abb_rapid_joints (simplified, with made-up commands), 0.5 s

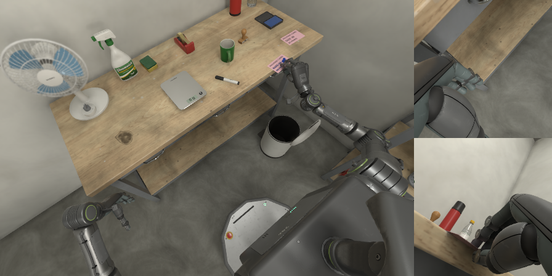R joints 0 52 111 -45 -34 91, 656 -597 883, 88 -29 -37, 35 -12 93, 0, tips 18 46 149, 29 64 150, 8 64 150, -12 48 78, -25 47 71. L joints 28 52 103 68 -111 8, 539 462 785, -46 1 -89, -84 32 43, 114, tips 18 13 147, 25 -124 148, 5 -125 149, -15 -125 145, -33 -123 122. Torso joints 552. Camera 240 163 1645, 39 -20 -90, -60 -80 -8
T_ROB_R: MoveAbsJ [-0.3,52.3,111.1,-45.1,-34.5,90.7], v10, fine, tool0;
T_ROB_R: g_MoveTo 0.3;
T_ROB_R: Set_thumb [18.0,46.3,148.8];
T_ROB_R: Set_index [28.5,64.3,150.0];
T_ROB_R: Set_middle [7.5,64.4,149.9];
T_ROB_R: Set_ring [-11.9,48.0,78.2];
T_ROB_R: Set_little [-25.3,46.7,70.5];
T_ROB_L: MoveAbsJ [27.5,52.3,102.6,67.8,-111.0,8.2], v10, fine, tool0;
T_ROB_L: g_MoveTo 114.2;
T_ROB_L: Set_thumb [17.9,12.6,147.0];
T_ROB_L: Set_index [25.1,-124.1,148.4];
T_ROB_L: Set_middle [4.7,-124.5,149.1];
T_ROB_L: Set_ring [-14.9,-125.3,144.7];
T_ROB_L: Set_little [-33.4,-123.0,122.4];
Set_torso [551.5];

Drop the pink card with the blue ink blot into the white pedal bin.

T_ROB_R: MoveAbsJ [-10.4,62.0,121.5,-40.6,-43.5,95.1], v150, fine, tool0;
T_ROB_R: g_MoveTo 0.0;
T_ROB_R: Set_thumb [19.8,58.8,143.4];
T_ROB_R: Set_index [27.1,57.9,147.1];
T_ROB_R: Set_middle [6.6,59.5,147.0];
T_ROB_R: Set_ring [-11.9,47.9,72.3];
T_ROB_R: Set_little [-24.3,47.7,66.1];
